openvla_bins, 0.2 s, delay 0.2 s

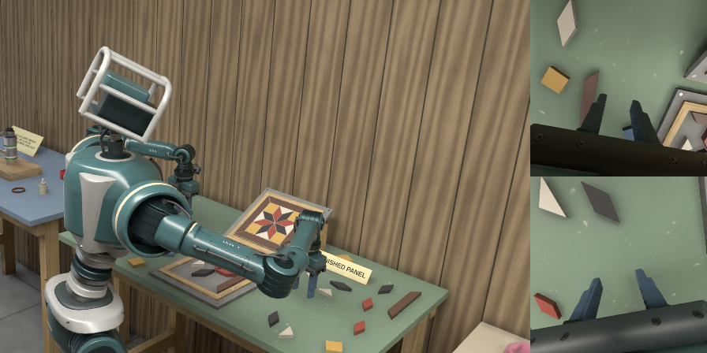R 107 321 1761, -9 94 32, -67 -29 68, 51. L -286 123 2149, -8 94 32, 78 26 -57, 36. Base. Camera 923, 8 -94 -32

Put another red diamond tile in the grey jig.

163 138 110 128 136 130 119 128 128 128 128 128 128 84 128 128 128
